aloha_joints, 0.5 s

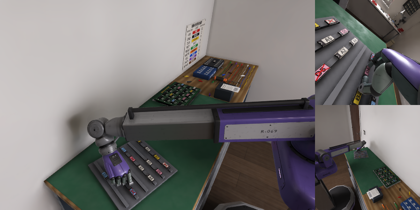R joints -16 82 275 27 -107 -136, 667 256 15, 2 5 -100, -89 45 0, 11, tips 17 25 104, 18 69 105, 6 33 81, -8 30 74, -17 31 65. Torso joints 674. Base. Camera 393 607 654, 30 -78 -55, -93 -37 2
[-0.283, 1.431, 0.275, 0.478, -1.874, -2.372, 0.12, 0.017, 0.025, 0.104, 0.018, 0.069, 0.105, 0.006, 0.033, 0.081, -0.008, 0.030, 0.074, -0.017, 0.031, 0.065, 0.674, 0.000, 0.000, 0.000]

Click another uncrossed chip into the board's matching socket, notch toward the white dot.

[-0.203, 1.465, 0.245, 0.554, -1.817, -2.173, 0.00, 0.018, 0.039, 0.099, 0.020, 0.055, 0.099, 0.006, 0.031, 0.074, -0.008, 0.028, 0.066, -0.016, 0.030, 0.059, 0.674, 0.000, 0.000, 0.000]
